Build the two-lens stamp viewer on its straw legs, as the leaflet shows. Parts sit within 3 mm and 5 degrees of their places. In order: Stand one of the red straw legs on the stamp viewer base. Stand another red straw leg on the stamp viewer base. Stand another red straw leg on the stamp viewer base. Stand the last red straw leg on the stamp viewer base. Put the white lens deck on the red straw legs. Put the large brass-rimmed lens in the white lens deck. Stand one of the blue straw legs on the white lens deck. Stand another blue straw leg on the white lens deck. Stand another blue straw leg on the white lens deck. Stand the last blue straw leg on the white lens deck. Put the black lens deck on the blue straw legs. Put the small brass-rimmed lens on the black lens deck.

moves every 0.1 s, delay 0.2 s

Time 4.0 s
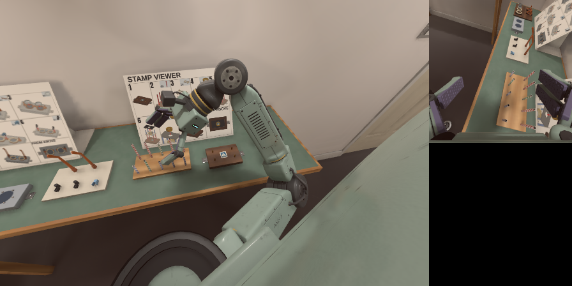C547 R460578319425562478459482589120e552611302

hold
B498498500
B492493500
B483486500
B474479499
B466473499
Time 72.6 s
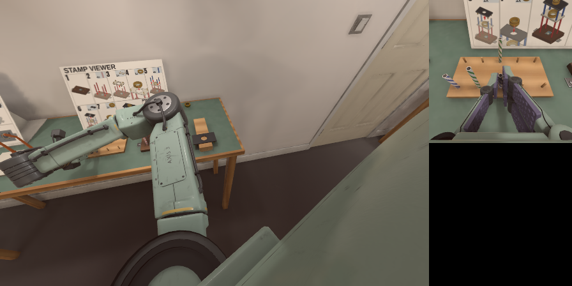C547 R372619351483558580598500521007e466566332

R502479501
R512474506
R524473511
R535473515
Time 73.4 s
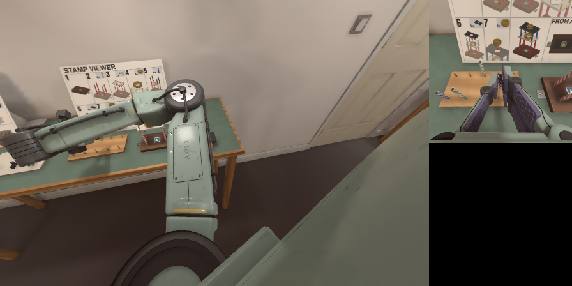C547 R388601358482558580598500522007e489555332

R545479520
R545481519
R543483518
R534491515
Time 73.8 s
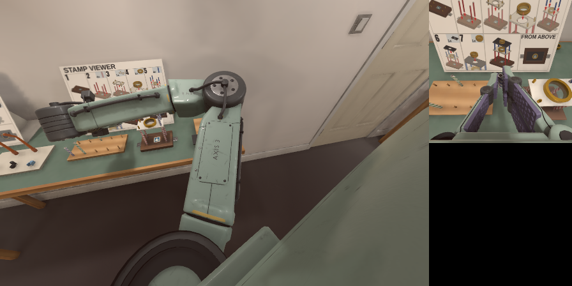C547 R408592366482558580598500522007e511552328

R520500509
R509502504
hold
R500500500
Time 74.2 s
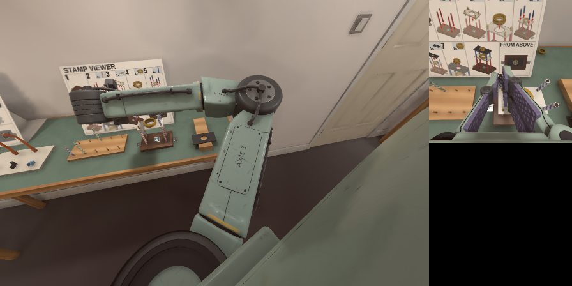C547 R420589372483558580598500521007e522553325

hold
hold
hold
R500505500
R500511500
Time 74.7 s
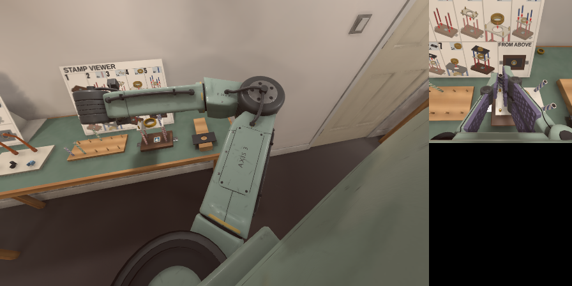C547 R421589372483558580598500521007e522553325

R500513500e500502501
R500512500
R500507499
hold
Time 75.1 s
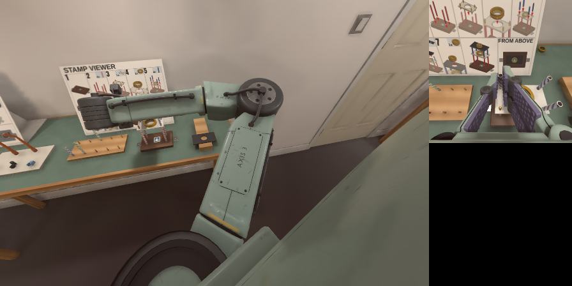C547 R421593372483558580598500521007e522554325

R500501500
hold
R500501501500500500517
hold
hold
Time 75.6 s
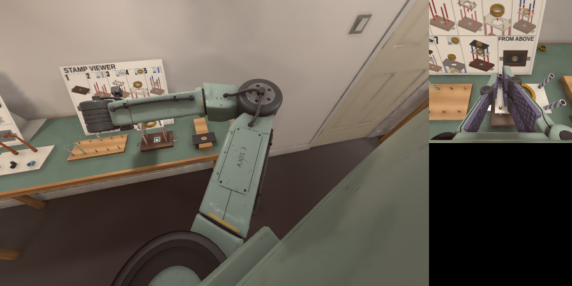C547 R421594372483558580598500521007e521554325

hold
hold
hold
R500498499
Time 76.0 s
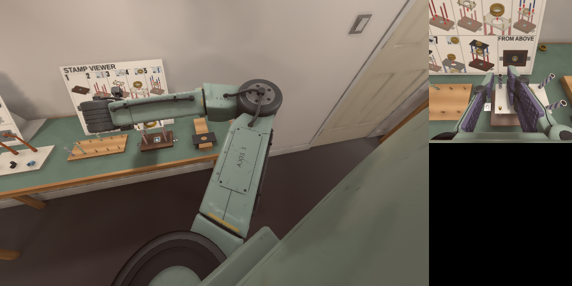C547 R421594372483558580598500521024e522554325

R500489493
R498480487
R484481480e482497506
R467488477e463507516
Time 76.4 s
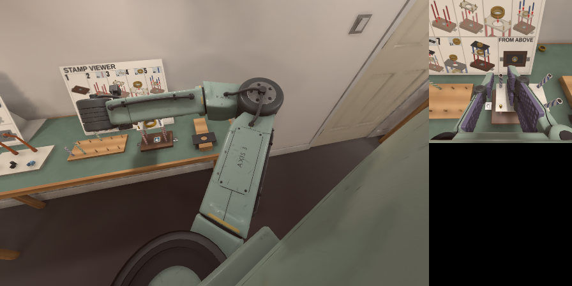C547 R421591370483558580598500521024e522553325

R455497477e449502516
R450502477501500500500
R448506478
R446509479
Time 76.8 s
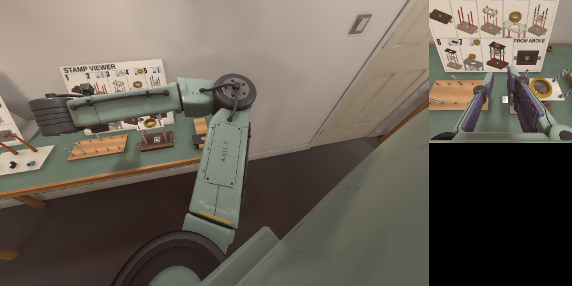C547 R403587359483557580598500521024e502553331

R449512482
R448514482
R448518483501500501500
R449521484e447502489
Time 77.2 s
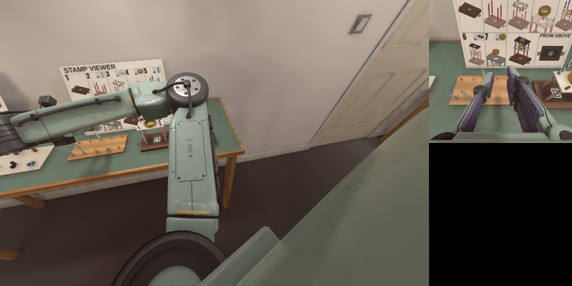C547 R380592351483557580598500521024e476555332

R452524487e452504487
R454528489e455514488
R461536494e464522491
R470541499e472524493
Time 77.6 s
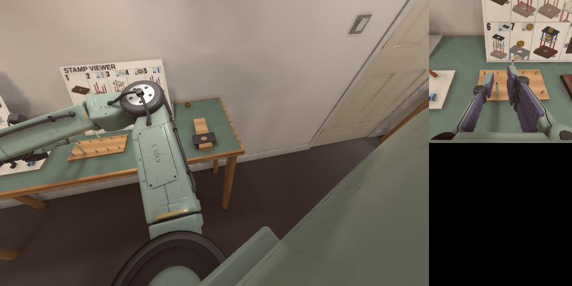C547 R359603345483556581598500520024e453558326

R482537504
R493526507
R499514506
hold
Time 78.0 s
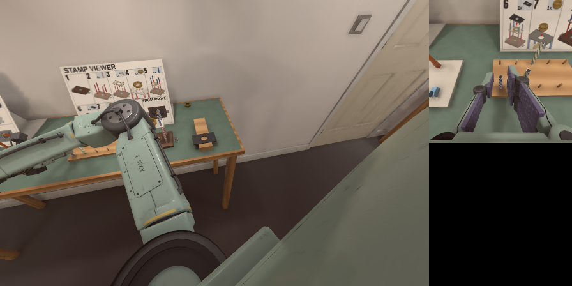C547 R350618345483556581598500521024e445567324

hold
hold
R500500501501500500476
hold
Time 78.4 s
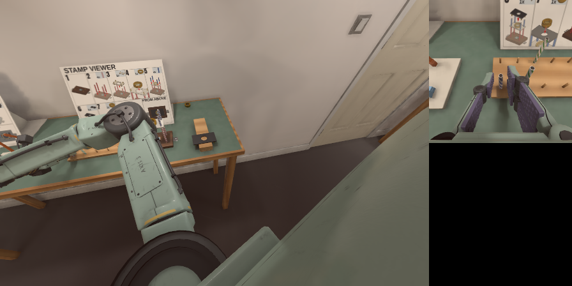C547 R350619346482556581598500521024e445568325

hold
hold
hold
hold
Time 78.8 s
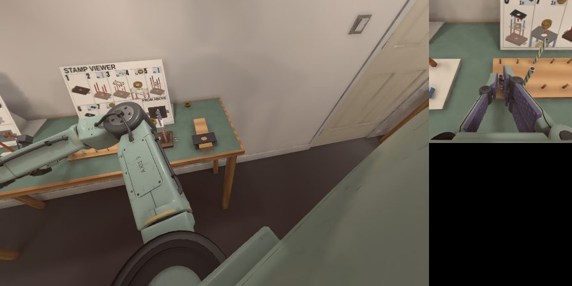C547 R350619346482556581598500521007e445568325

hold
hold
R500494500
R501482500
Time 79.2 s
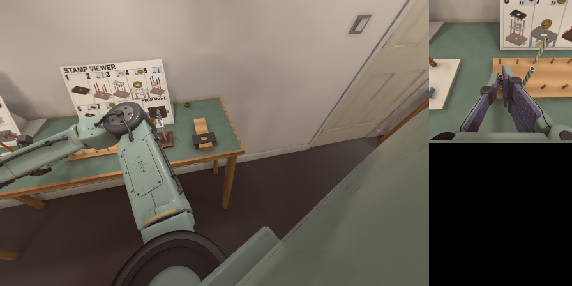C547 R350619346482556581598500521007e445568325

R504469500
R508460502
R518457504e520474503
R530459506e531473506
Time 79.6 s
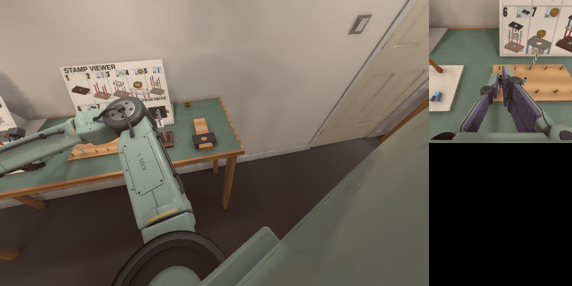C547 R351609346482556581598500521007e446565325

R540465509e541477509
R545473510e546481509
R550479511
R551485511
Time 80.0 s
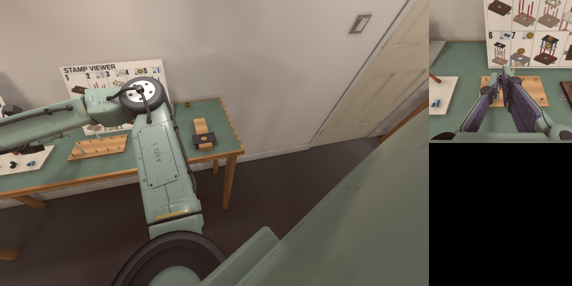C547 R368591350482556581598500522007e465552328

R553490512
R553493512
R554495512e557497498
R555498512499501500500e558498494
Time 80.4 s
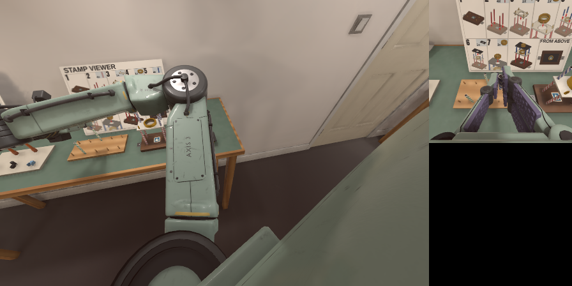C547 R387586354482555581598500522007e482549330

R554501512
R553504512
R547506510
R532509507
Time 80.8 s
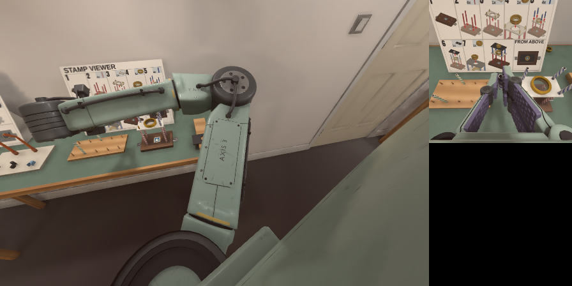C547 R414586359482556581598500521007e513550327

R517509504
R507505502
hold
R500500500
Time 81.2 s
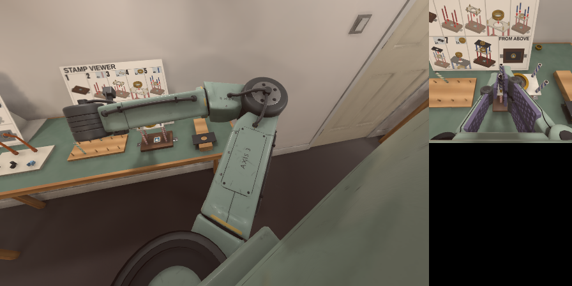C547 R423589361482556581598500521007e523553324

hold
R500503500
R500508500
R500512500
R500513500
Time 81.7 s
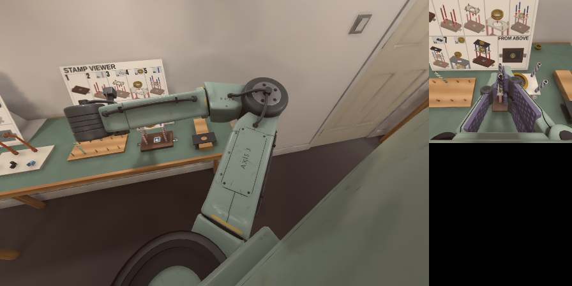C547 R423590361483556581598500521007e523554325

R500510500
hold
hold
hold
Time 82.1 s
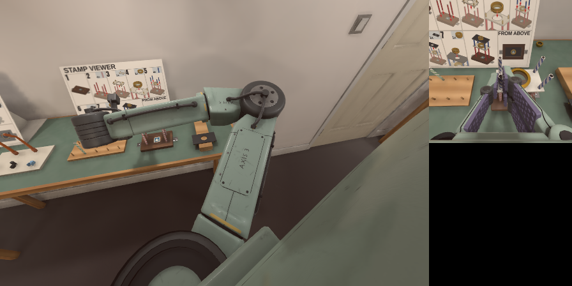C547 R423594362483556581598500521007e523555325

R500501500500500500517
hold
hold
hold
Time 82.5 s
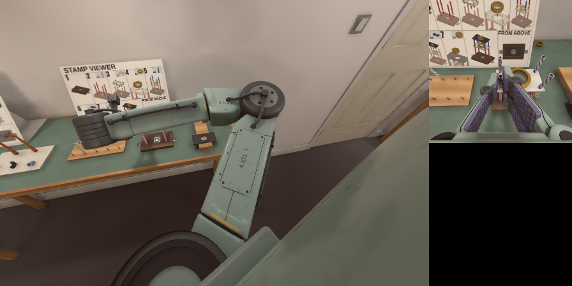C547 R423594361483556581598500521011e523556325

hold
hold
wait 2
R502489494500500500540
R506479488499500500540
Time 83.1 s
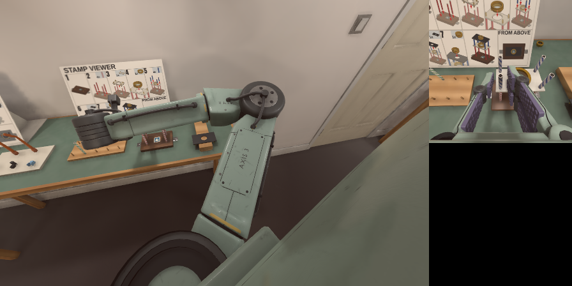C547 R423594361483556581598500521024e523556325

R518480487499500499540e518489488
R531489492499500499540e532496482
R543500499498500500540e546508475
R549509504497500500540
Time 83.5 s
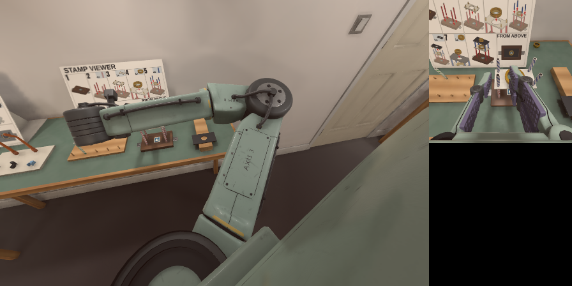C547 R427588358483557581598500521036e527553323

R551515507497500499540
R550519509498500499540
R548521510498500499540
R549523511498500499540
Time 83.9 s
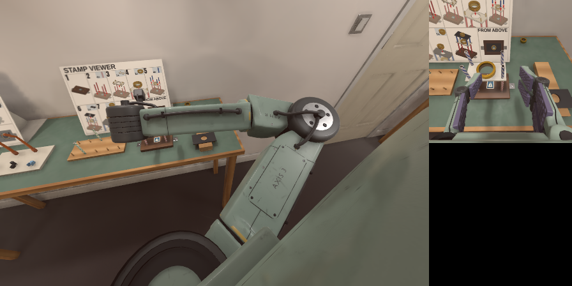C547 R449592359483560578598500521075e552562306

R548524511497500500500
R546524511497500500500
R544525512498500499500e524520459
R542525511498500499500e517515463
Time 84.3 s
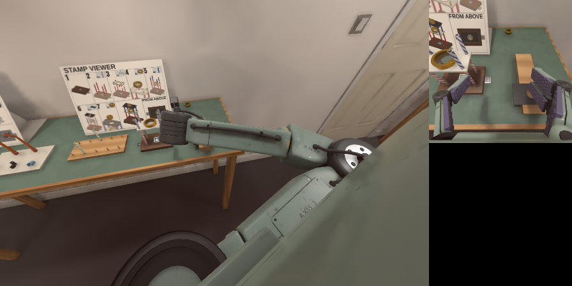C547 R470602364483563576598500522110e568574288

R530523507
R516518504
R506510502
R502503500499501500500
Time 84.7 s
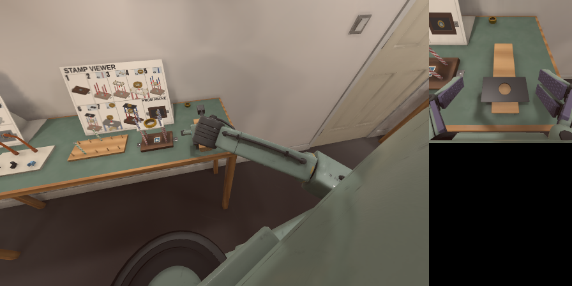C547 R484611367483564575598500522120e573579277

hold
hold
R499514505
R498528509500499500500
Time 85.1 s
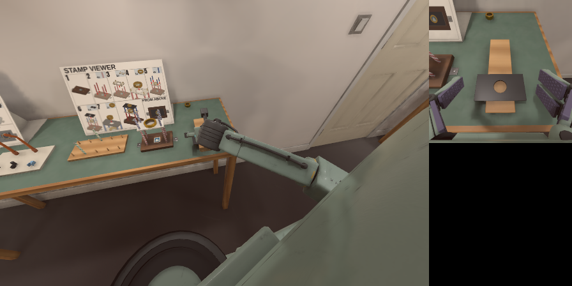C547 R486614368484565574598500521120e573581275

R498530507
R499524503
R499513501
hold
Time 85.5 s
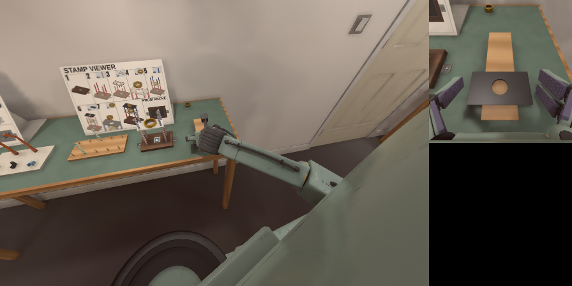C547 R486624371483565574598500522120e573588277

hold
hold
R500500500500500500460
R500500500500500500460
R500500500500500500460
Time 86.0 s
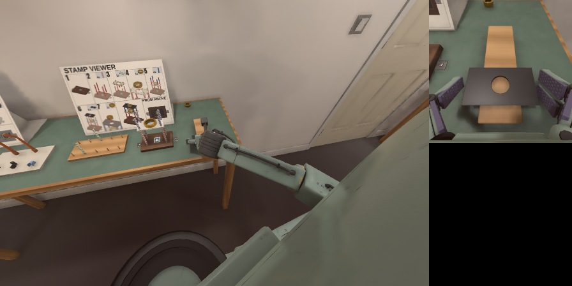C547 R485626371483565574598500522119e572589277

R500500500500500500460
R500500500500500500460
R500500500500500500490
R500500500500500500490
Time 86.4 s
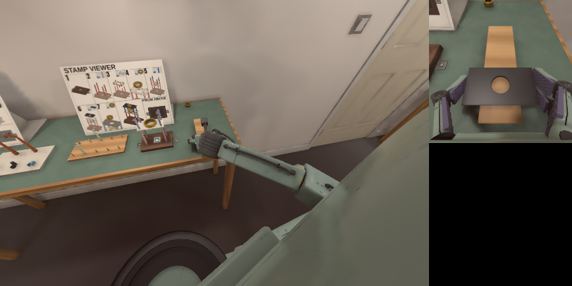C547 R485626371483565574598500522104e572589277

R500500500500500500490
R500492500
R500479500
R498464500
